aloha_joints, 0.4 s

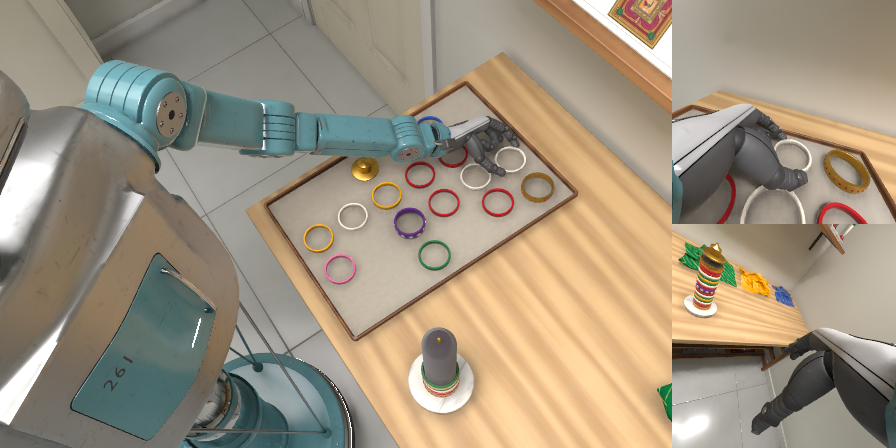R joints 42 48 -26 103 49 -81 20, 526 -316 306, 0 0 -100, 99 15 0, 96, tips 15 -12 123, 21 106 124, 4 106 125. L joints 3 31 14 45 31 2 70, 415 635 17, 80 -9 -60, -12 -99 0, 36, tips 17 -12 125, 16 -81 125, 6 -44 65. Torso joints 437. Base. Camera 536 -84 1119, -31 38 -87, 91 38 -15
[0.054, 0.542, 0.248, 0.787, 0.549, 0.037, 1.215, 0.37, 0.017, -0.012, 0.125, 0.016, -0.081, 0.125, 0.006, -0.044, 0.065, 0.740, 0.833, -0.453, 1.805, 0.847, -1.417, 0.343, 1.00, 0.015, -0.012, 0.123, 0.021, 0.106, 0.124, 0.004, 0.106, 0.125, 0.437, 0.000, 0.000, 0.000]

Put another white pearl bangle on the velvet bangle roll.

[-0.062, 0.446, 0.490, 1.165, 0.445, -0.242, 1.163, 0.22, 0.016, -0.018, 0.124, 0.016, -0.076, 0.125, 0.006, -0.044, 0.066, 0.740, 0.833, -0.453, 1.805, 0.847, -1.417, 0.343, 1.00, 0.015, -0.012, 0.123, 0.021, 0.106, 0.124, 0.004, 0.106, 0.125, 0.438, 0.000, 0.000, 0.000]
